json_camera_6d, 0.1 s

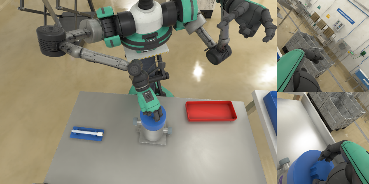R 65 86 657, 9 54 83, 43 73 -52, 38, tips 16 22 124, 24 73 125, 7 75 125, -10 43 56, -22 42 51. L 289 -172 413, -55 76 -33, -81 -41 41, 96, tips 15 12 123, 24 -105 124, 6 -106 125, -10 -40 66, -21 -39 60. Base. Camera 870, -8 -54 -83
{"right": {"position": [0.065, 0.086, 0.657], "rotation": [0.897, -0.408, 0.171, 0.434, 0.733, -0.524], "gripper": 0.038, "thumb": [0.016, 0.022, 0.124], "index": [0.024, 0.073, 0.125], "middle": [0.007, 0.075, 0.125], "ring": [-0.010, 0.043, 0.056], "little": [-0.022, 0.042, 0.051]}, "left": {"position": [0.289, -0.172, 0.413], "rotation": [-0.181, -0.498, -0.848, -0.812, -0.411, 0.414], "gripper": 0.096, "thumb": [0.015, 0.012, 0.123], "index": [0.024, -0.105, 0.124], "middle": [0.006, -0.106, 0.125], "ring": [-0.010, -0.040, 0.066], "little": [-0.021, -0.039, 0.060]}, "base": [0.000, 0.000, 0.000]}

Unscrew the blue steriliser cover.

{"right": {"position": [0.064, 0.085, 0.655], "rotation": [0.922, -0.363, 0.139, 0.378, 0.756, -0.534], "gripper": 0.040, "thumb": [0.015, 0.020, 0.124], "index": [0.023, 0.075, 0.125], "middle": [0.007, 0.077, 0.125], "ring": [-0.010, 0.043, 0.056], "little": [-0.021, 0.041, 0.052]}, "left": {"position": [0.288, -0.172, 0.413], "rotation": [-0.182, -0.498, -0.848, -0.812, -0.411, 0.415], "gripper": 0.096, "thumb": [0.015, 0.012, 0.123], "index": [0.024, -0.106, 0.124], "middle": [0.005, -0.106, 0.125], "ring": [-0.010, -0.041, 0.067], "little": [-0.021, -0.039, 0.060]}, "base": [0.000, 0.000, 0.000]}
